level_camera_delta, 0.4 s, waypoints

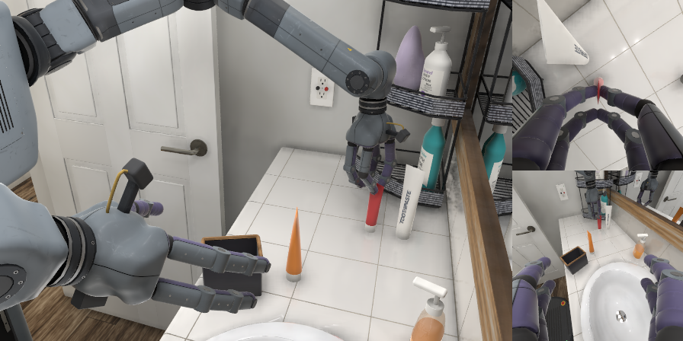R -76 354 434, 49 55 68, 80 3 -60, 151, tips 22 -87 176, 22 87 176, -22 87 176, -22 -87 176. L 265 537 905, 6 99 -8, -80 0 -60, 0, tips 22 9 175, 22 -7 176, -22 -6 175, -22 6 175. Camera 656, 0 48 87, 100 0 0

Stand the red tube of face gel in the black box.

R500500500 L494470496500500500501t500470481i500544467m500544468r500457468
